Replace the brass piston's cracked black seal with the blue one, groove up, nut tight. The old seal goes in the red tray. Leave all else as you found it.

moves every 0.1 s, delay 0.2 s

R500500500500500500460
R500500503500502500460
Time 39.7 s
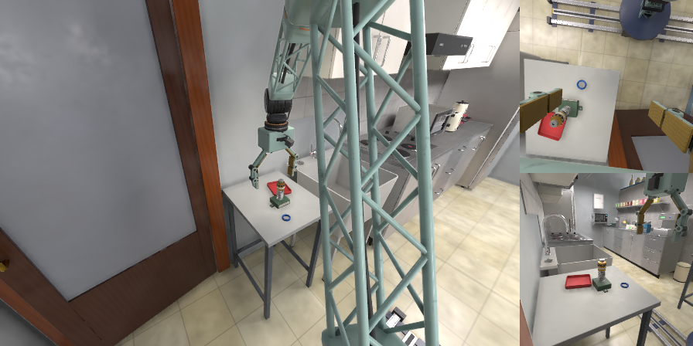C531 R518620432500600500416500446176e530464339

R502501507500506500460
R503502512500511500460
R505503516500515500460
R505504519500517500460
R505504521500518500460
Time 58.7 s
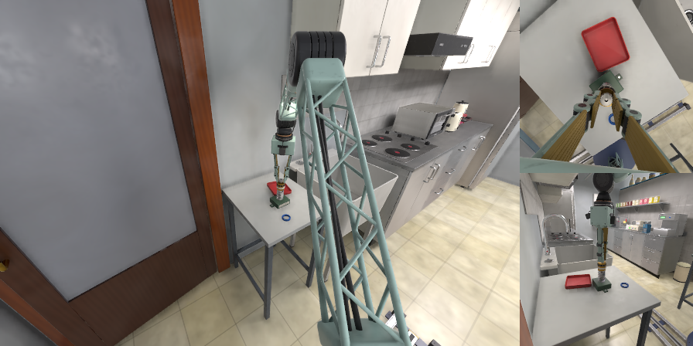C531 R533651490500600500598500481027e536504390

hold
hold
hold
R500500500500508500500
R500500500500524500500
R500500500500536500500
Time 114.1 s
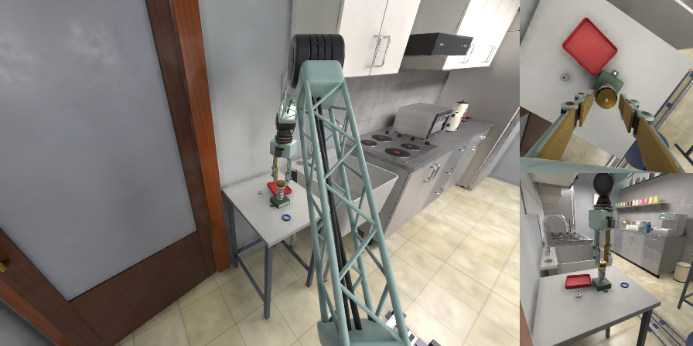C531 R533655490500600500584500445059e536505390

R500500500500500500480
hold
hold
hold
hold
hold
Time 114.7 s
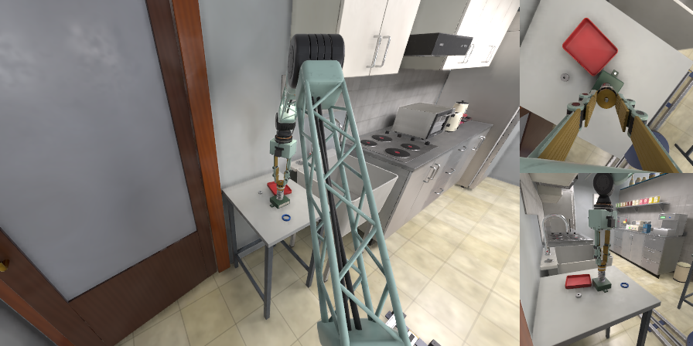C531 R532654490500600500584500445043e536505391

R500499500
R500494500
R500489500
R500486500
R499486500
R495485500
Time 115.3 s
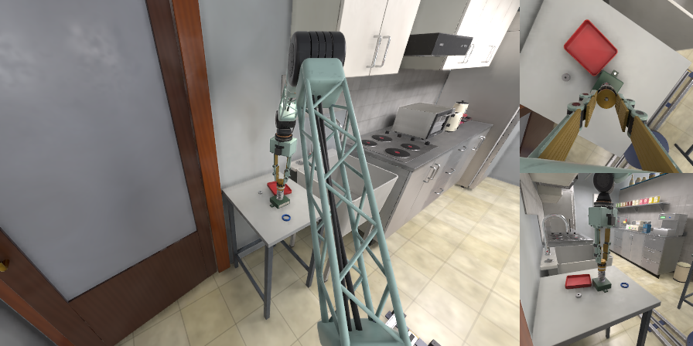C531 R532651490500600501584500445043e536504390

R488484500
R471489502
R456497503
R449509504
R453519503
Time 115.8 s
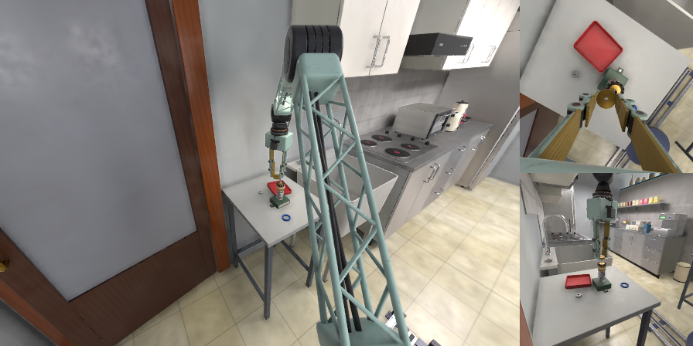C531 R524644490500600500584500445043e532501387

R464533503500500501500
R476543502
R486551501
R491552500
R493550501
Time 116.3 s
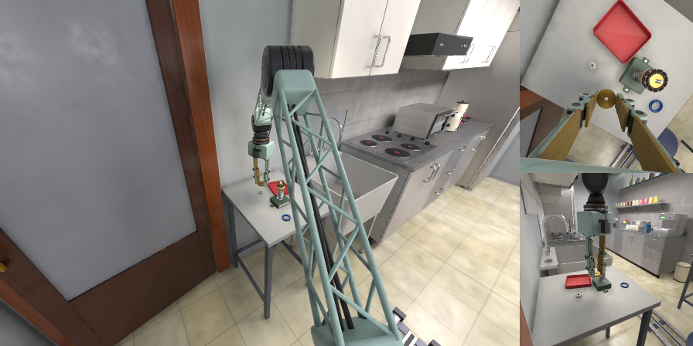C531 R504660491501600499584498445043e519511393

R494546500
R495535500
R497524500
R499515499
R500513500
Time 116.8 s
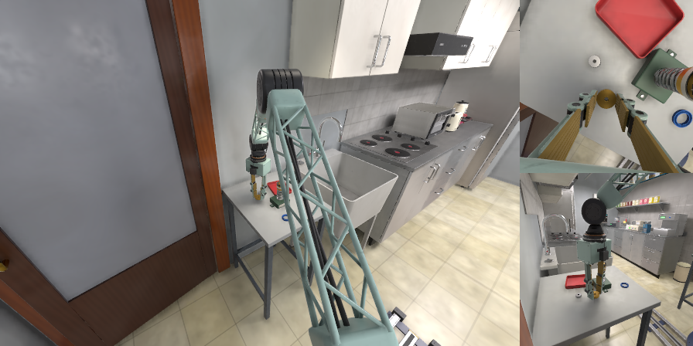C531 R500684492500600499584499445043e516524402

R500511500
R500510500
R500506500
R500502500
hold
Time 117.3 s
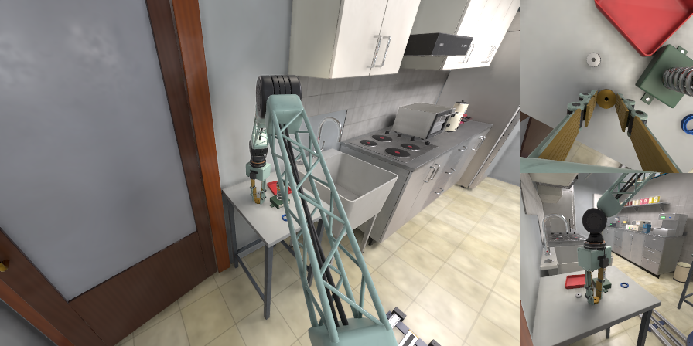C531 R500690492500600500584500445043e515528404

hold
R500501500500500500514
hold
hold
hold
R500498500
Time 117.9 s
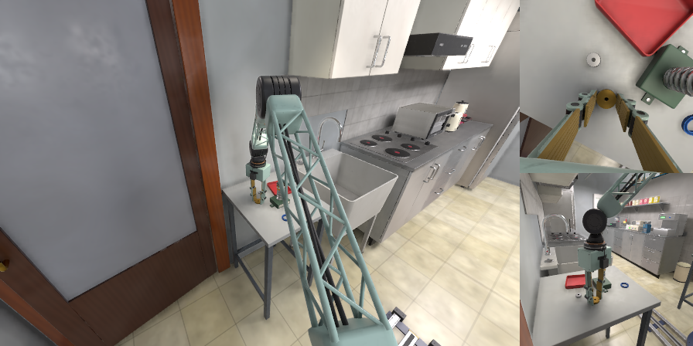C531 R500691492500600500584500445052e515528404

R500490500
R501480500500500500506
R503471500
R505465500
R507457499
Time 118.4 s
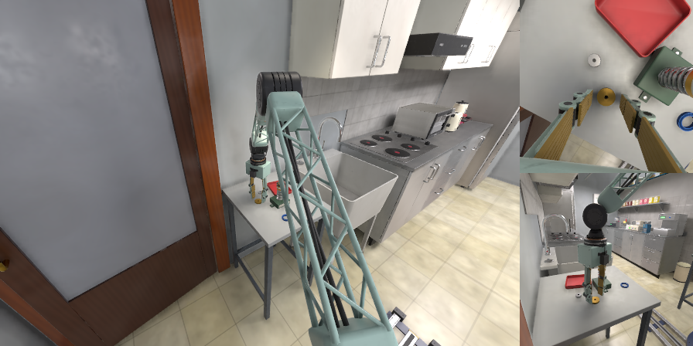C531 R500685492500600500584500445063e515526403

R509452500
R510449499
R511450499
R517453499
R525459499
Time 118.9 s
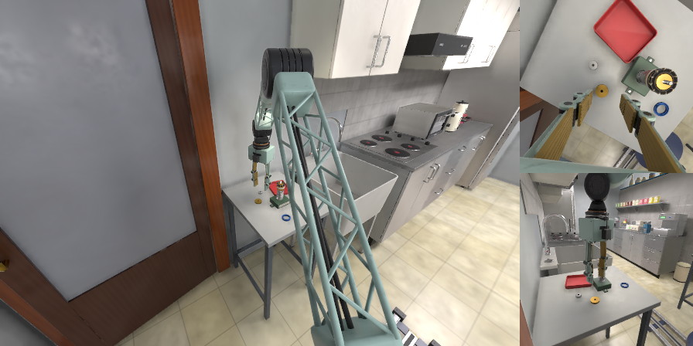C531 R505660491500600501584501445063e519512394

R537473498
R545486497
R544498497
R536505498
R525511499
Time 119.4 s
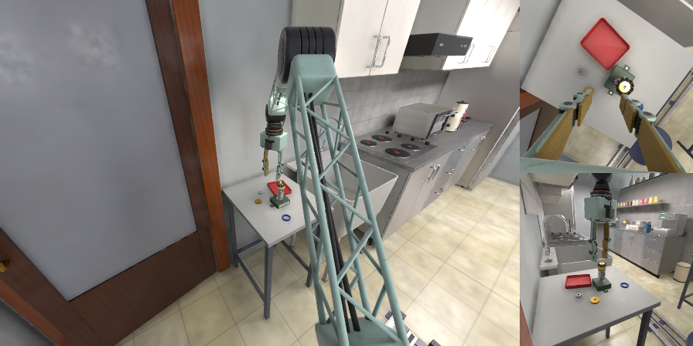C531 R522645490500600501584501445063e529502387

R516516499
R507520499
R503521500
R501520500
R501516500
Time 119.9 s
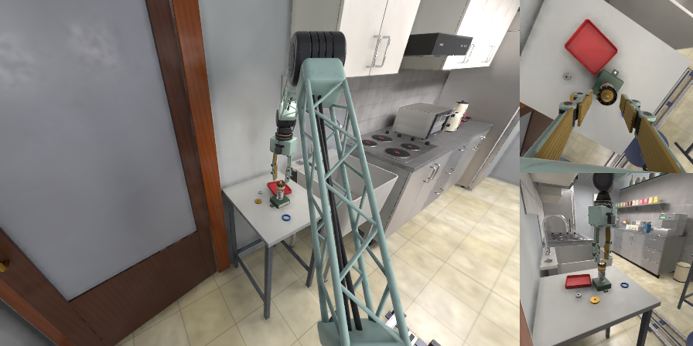C531 R532652490499600500584500445063e536504390

R500508500
R500503500
hold
hold
R500500500500500500482
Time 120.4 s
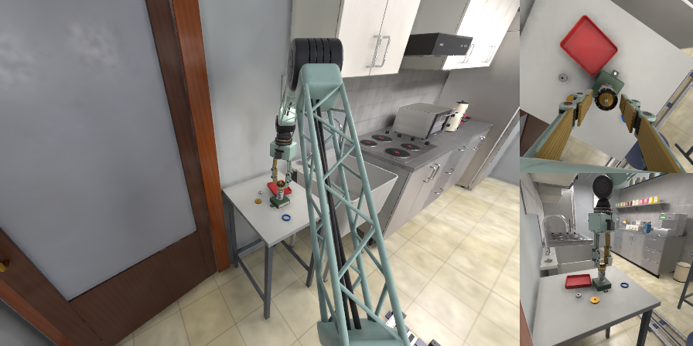C531 R533658490500600500584500445063e536507392

hold
hold
hold
hold
hold
R500499500
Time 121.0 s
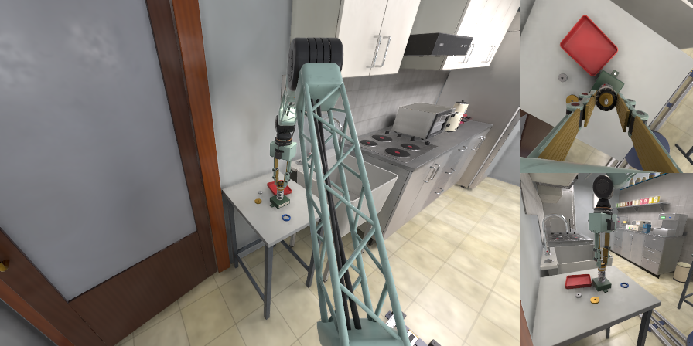C531 R533658490500600500584500445045e536507392

R500496500
R500493500500500500496
R500491500
R500490500
R500485500
R500480502
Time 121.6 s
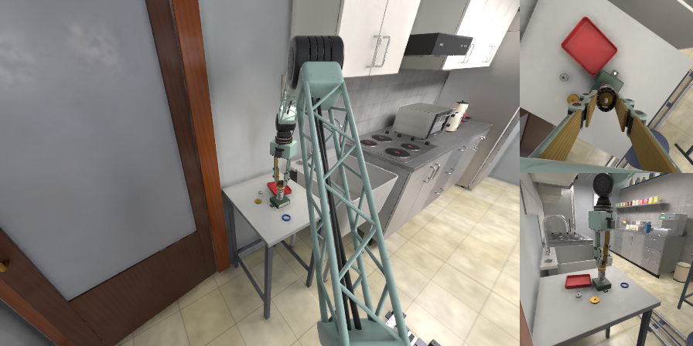C531 R533655490500600500584500445041e536506391

R500478509
R500481518
R501490533
R502499544
R502509549
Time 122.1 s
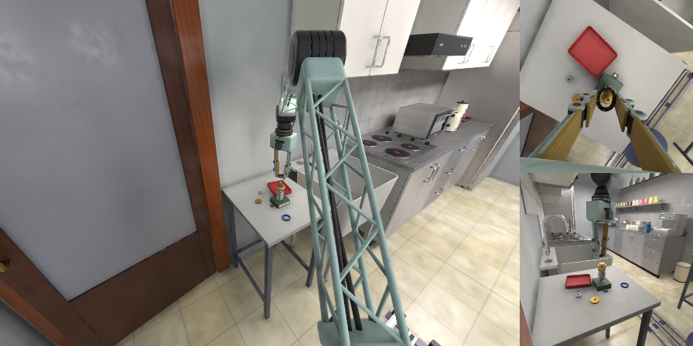C531 R533645494500600500584500445041e536504390

R502517546
R501530538
R501542529
R501548519
R501549513
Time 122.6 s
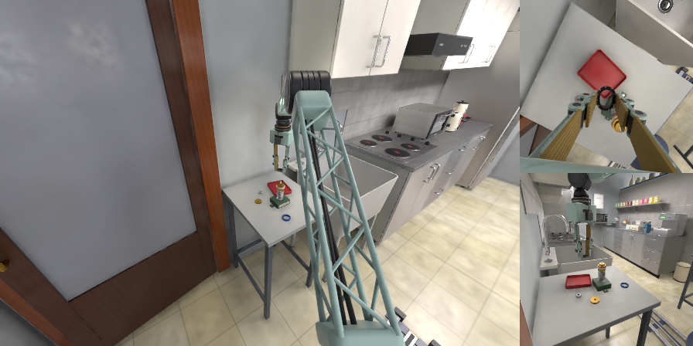C531 R533651516500600498584499445041e536528406

R501546510
R501541509
R501530506
R500520505
R500509502
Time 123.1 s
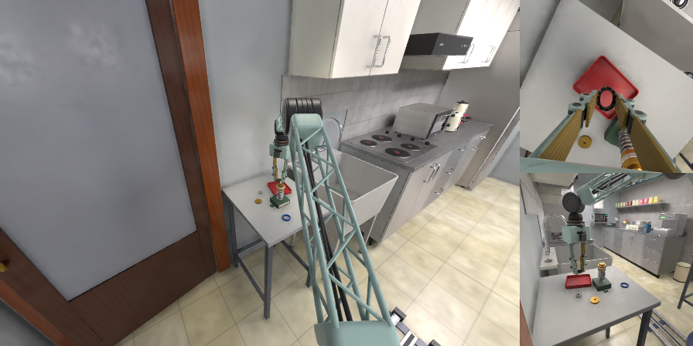C531 R534675523500600498584499445041e536546415

hold
hold
hold
R500507500
R500513500
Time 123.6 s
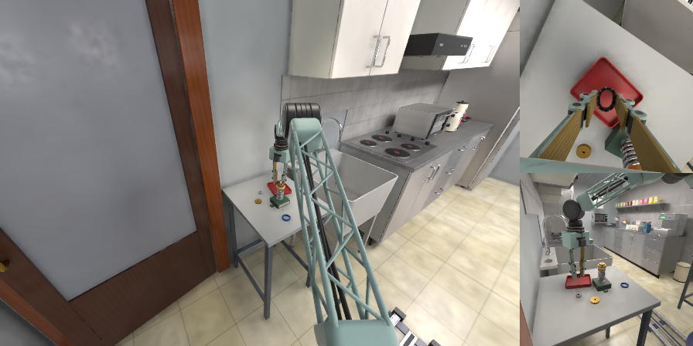C531 R534680525500600500584500445041e536549416

R500517500
R500516500
R500514500
R500513500501500500518
R500507500
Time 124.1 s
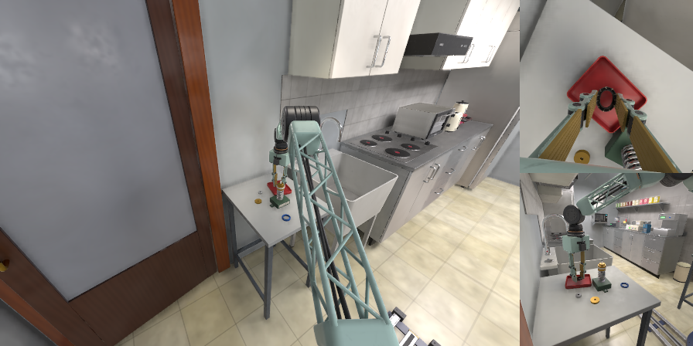C531 R534686525500600500584500445041e536553418

hold
hold
hold
hold
hold
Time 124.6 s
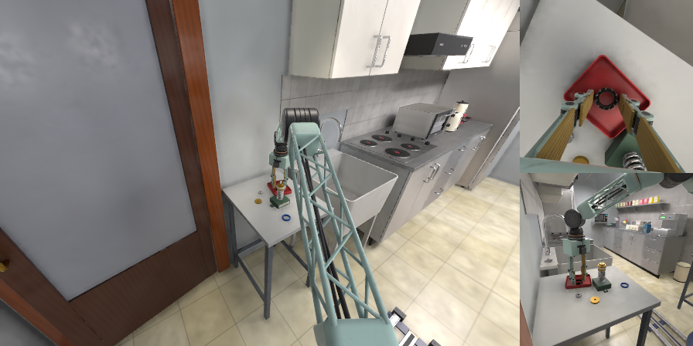C531 R534690525500600500584500445059e536554418

hold
R500490500
R499479499500500500504
R491472494
R481474488
R468483480
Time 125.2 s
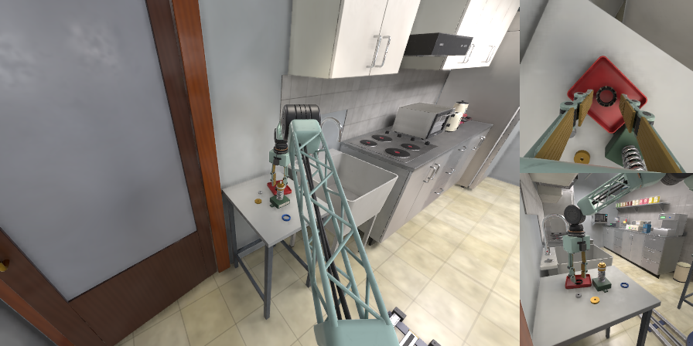C531 R533684524500600501584501445063e536551417

R461493474
R459500471
R461500468
R466499463
R472500459
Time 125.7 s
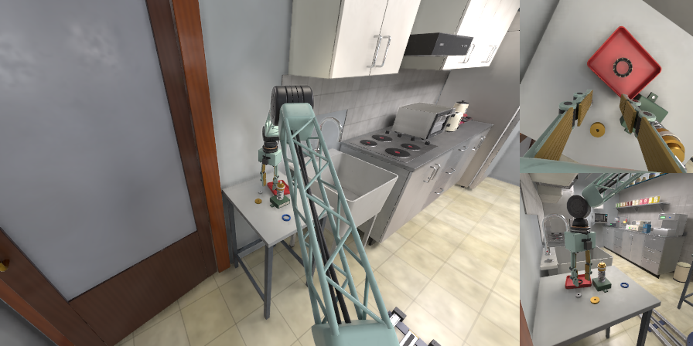C531 R515678512500600502584501445063e526536410

R482499455
R491499452
R501499450
R509500451
R520500454
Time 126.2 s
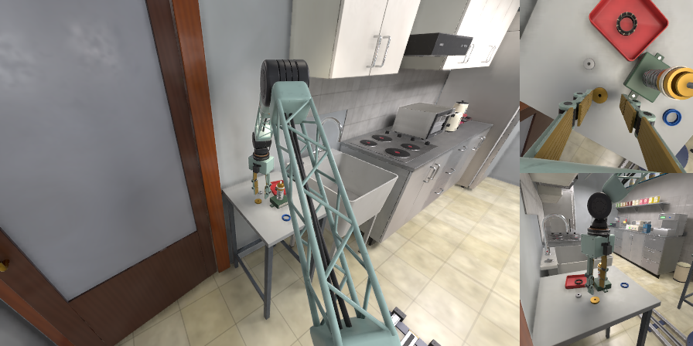C531 R504678488500600503584501445063e518518399

R529499459497500500500
R537499465
R542500470
R545501476
R546503480
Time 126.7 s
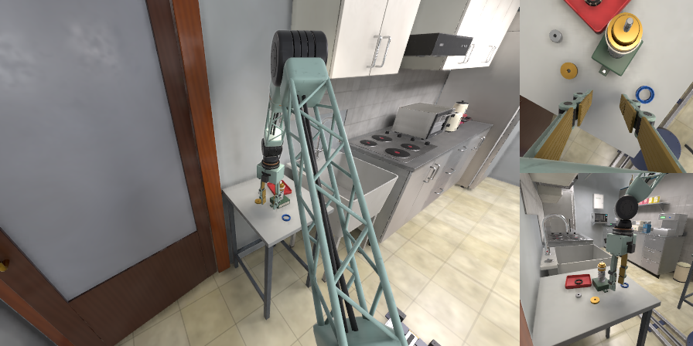C531 R518678466500600502584501445063e525504388

R540507484
R531512487
R518516493
R509516497
R502509500
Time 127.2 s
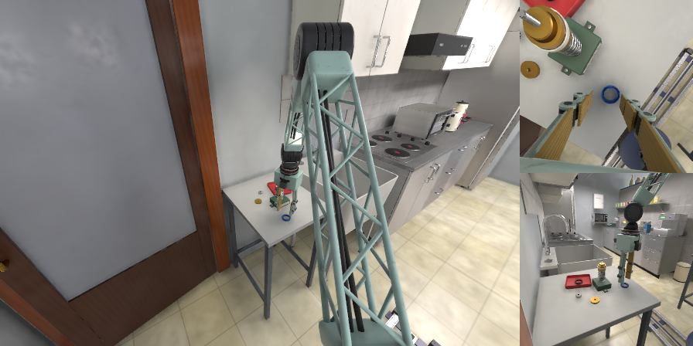C531 R538682456499600501584501445063e538500386

hold
hold
hold
R500507500
R500513499
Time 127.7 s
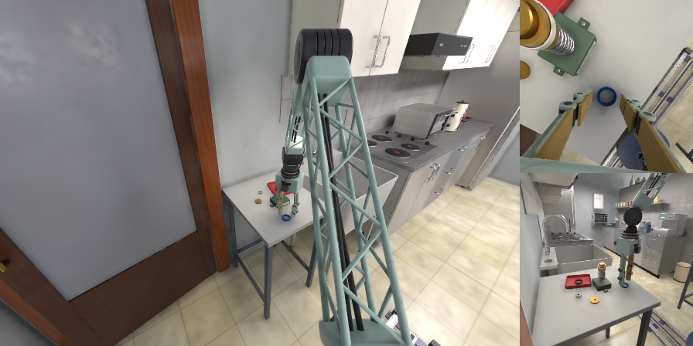C531 R539685456500600500584500445063e539503389

R500515499
R500511500
R500506501
hold
hold
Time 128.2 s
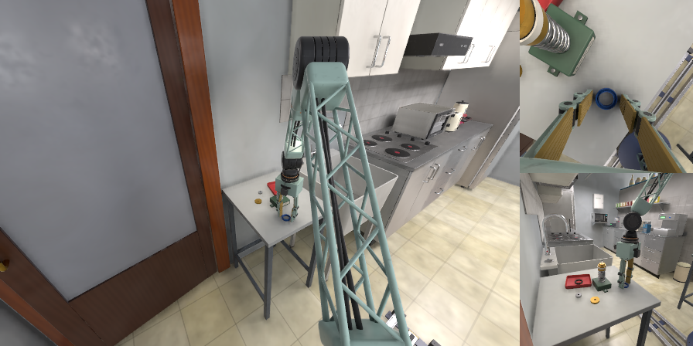C531 R539691456500600500584500445063e539506391

R500501500500500500480
hold
hold
hold
hold
hold
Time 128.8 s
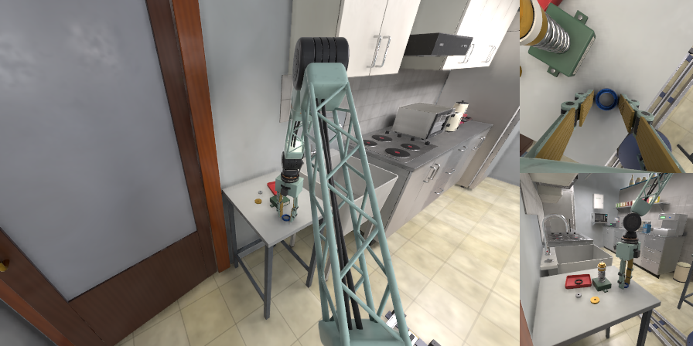C531 R539691456500600500584500445052e539507392

R500499500
R500491500
R500480501
R499470503
R499464506
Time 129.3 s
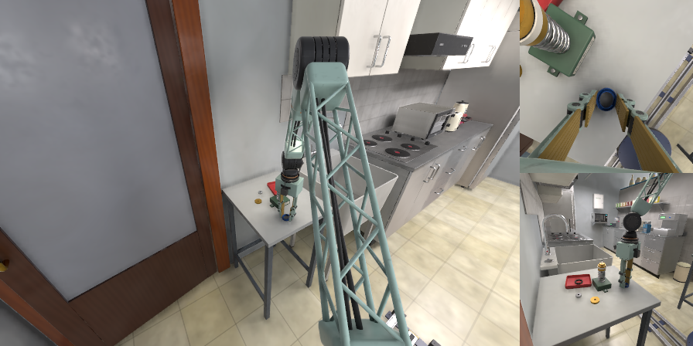C531 R539689456500600500584500445043e539506391

R498458509
R498452511
R498450512
R498450513
R496453519
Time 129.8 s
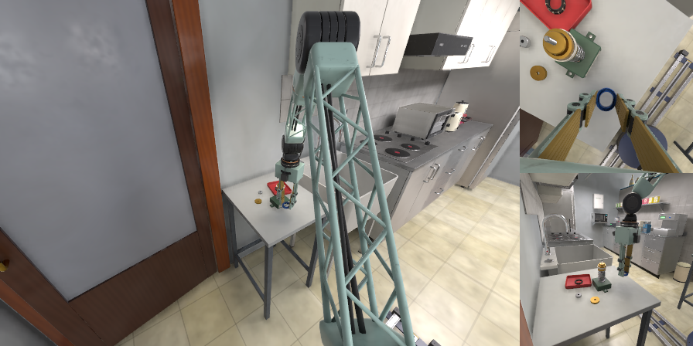C531 R538669459500600501584500445043e539495381

R495459527
R493473538
R492487546
R492500546
R493506539
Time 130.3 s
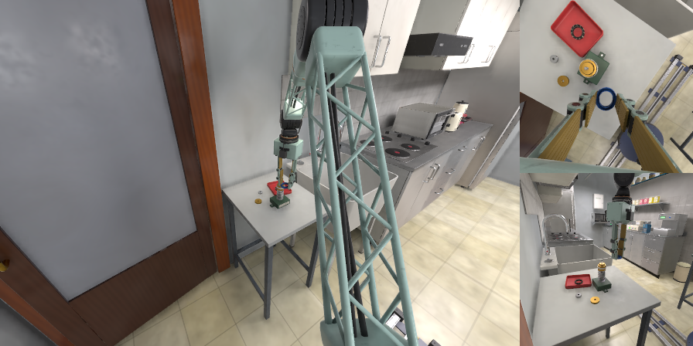C531 R536645472500600500584500445043e537491377

R495510527
R497512516
R499508507
hold
R500501500
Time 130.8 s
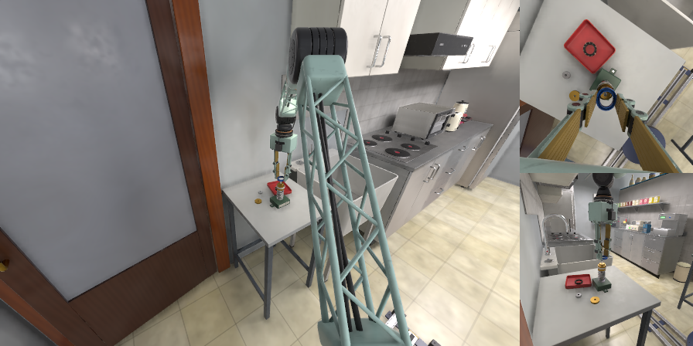C531 R533648489500600498584499445043e536503389

hold
R500502500
R500506500
R500511500
R500513500
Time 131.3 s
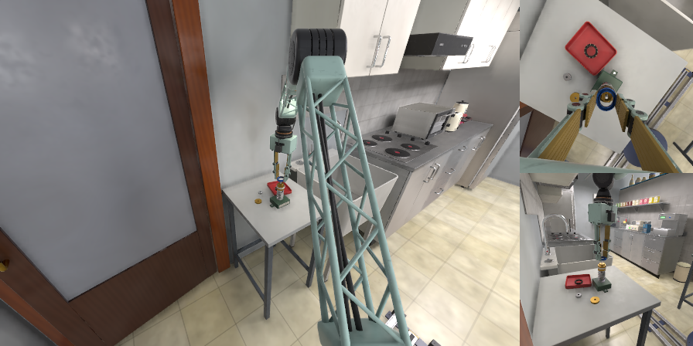C531 R533649490500600500584500445043e536503389

R500512500
R500509500
R500507500
R500506500
R500506500500500500517
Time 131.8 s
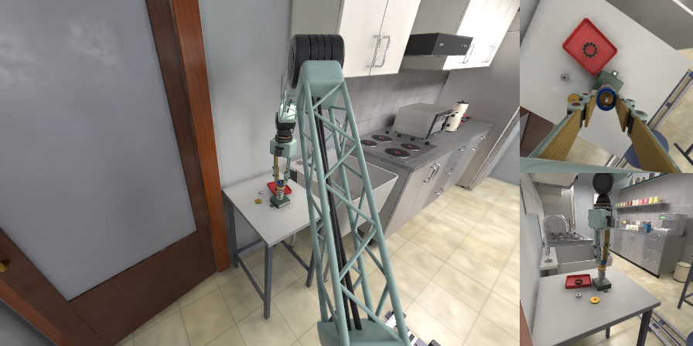C531 R533655490500600500584500445043e536506391

R500504500
hold
R500500500
hold
hold
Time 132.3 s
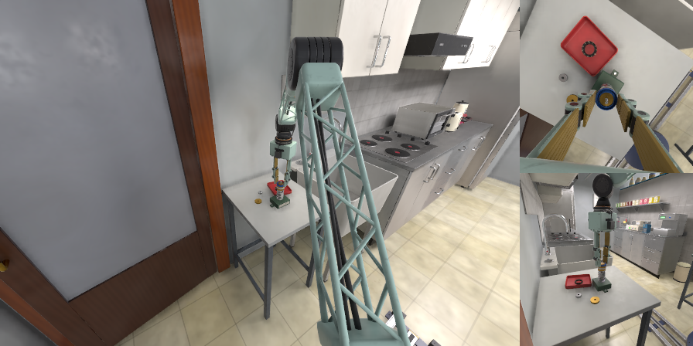C531 R533657490500600500584500445055e536507392

hold
hold
R500490500
R499479500
R494471500
R486472501
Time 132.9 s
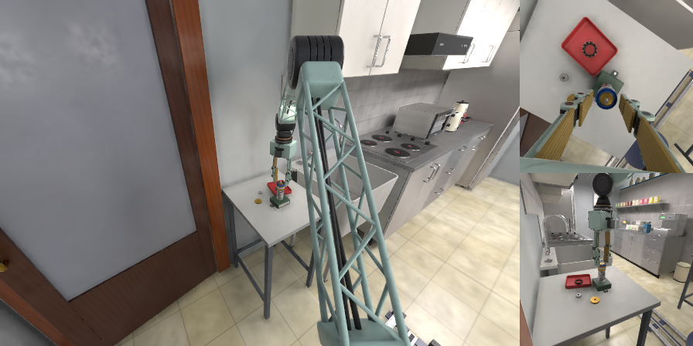C531 R533654490500600500584500445060e536506391

R470483502
R456496503
R449510504
R453520503
R465534502
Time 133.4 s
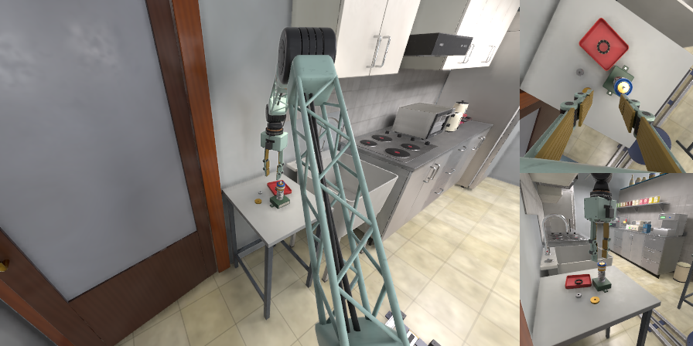C531 R518645491500600500584500445060e529502388

R476544502
R486551501
R490552501
R492549501
R493544501
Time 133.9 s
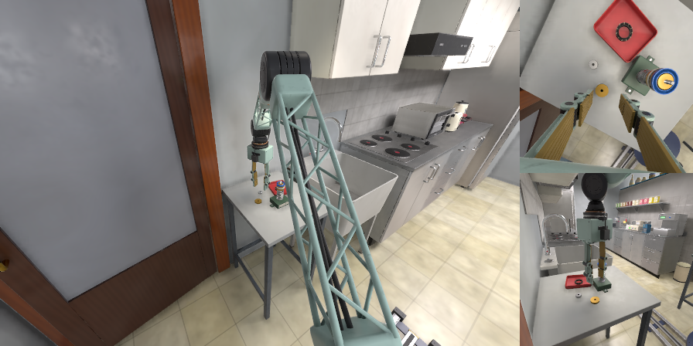C531 R503666492501600499584498445060e518514395

R495533500
R497522500
R499509500
R500503500
hold
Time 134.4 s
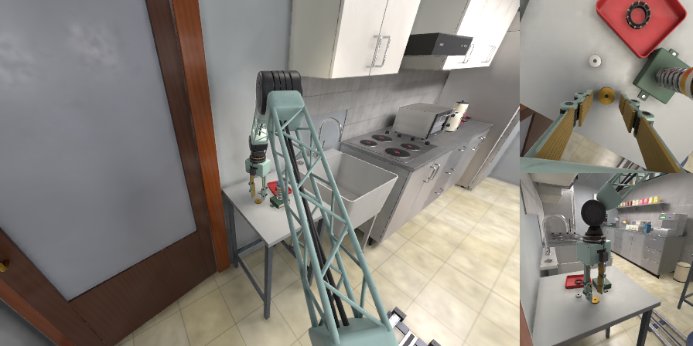C531 R500685492501600499584499445060e515525402

hold
R501506500
R501512500
R500514500
R500511499
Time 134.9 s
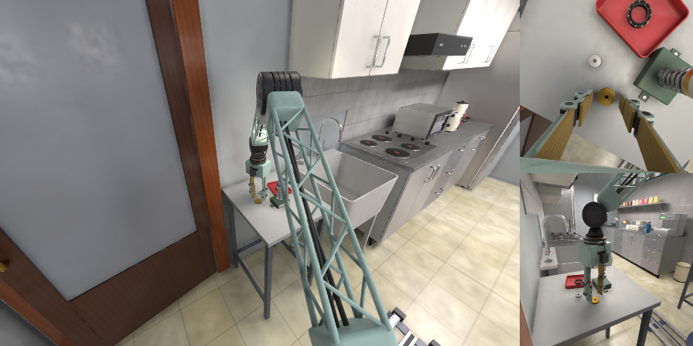C531 R500686492500600500584500445060e515526403

R500506500
R500503500
hold
R500500500501500500479
hold
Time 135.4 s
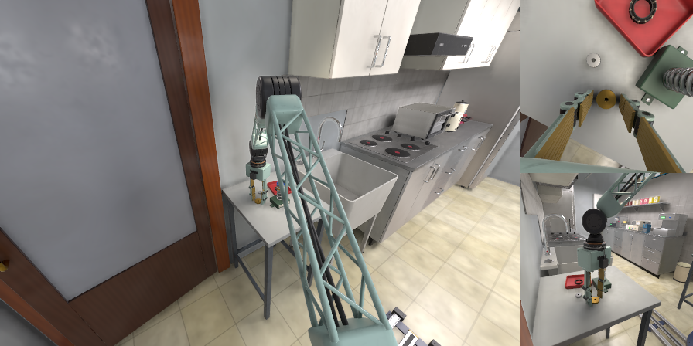C531 R500690492500600500584500445060e515528404

hold
hold
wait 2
R500498500500500500495
R500490500
R501480500
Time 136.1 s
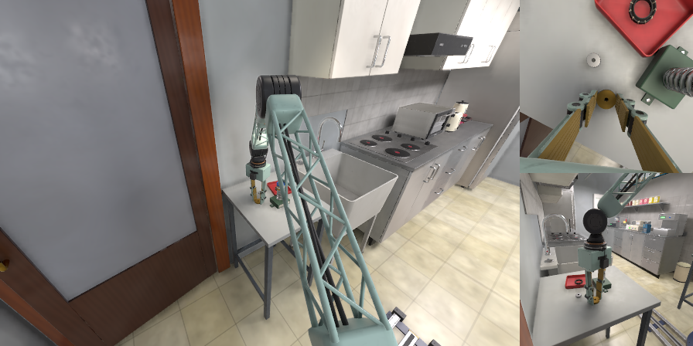C531 R500690492500600501584500445043e515528404

R503470500
R505464500
R507457499
R509451499
R510449499
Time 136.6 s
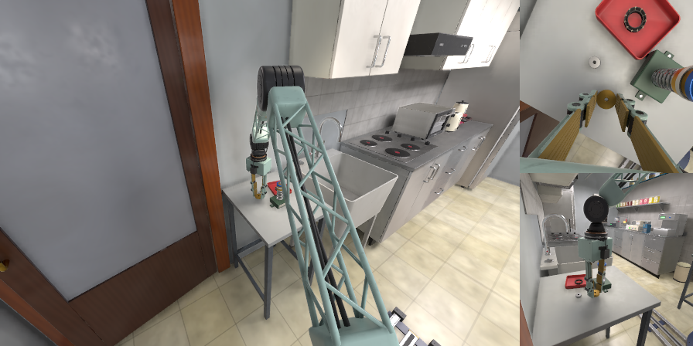C531 R501679492500600501584501445043e516521400

R512450499
R517453499
R526458498
R537473498
R545487497
